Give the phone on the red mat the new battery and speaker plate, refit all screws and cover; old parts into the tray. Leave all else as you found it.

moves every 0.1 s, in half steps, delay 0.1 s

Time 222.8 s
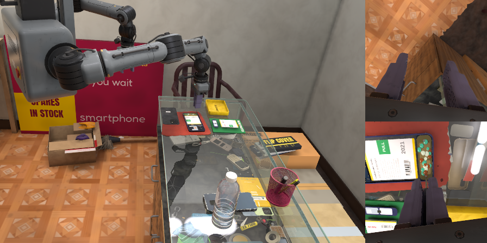C530 R532678598500600500464500593009e496590536 L440667663500600500582500557051e371587682

R499504498500414500500
R499504498500396500500e492476507
R501504497499386498500
R499504498499384498500
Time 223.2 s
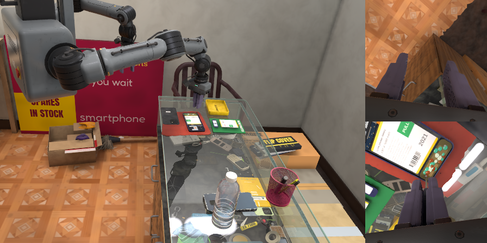C530 R532678598499600500416499554009e495586536 L440667663500600500582500557051e371587682

R499504498498386501500
R500504500498386501500e496496505
R500504500500386500500e502506499
R500504500500386500500e502506499
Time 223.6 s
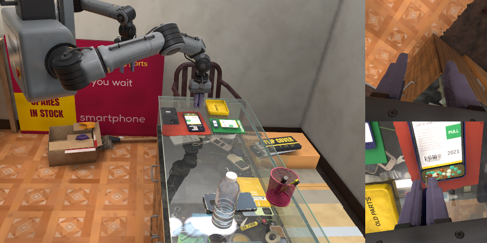C530 R532678598500600500404500471009e494583537 L440667663500600500582500557051e371587682

R500504500500388500500e501506502
R498504501500386500500e500502500
R497504499500382500500e500500500
R497504499500380500500e500498500
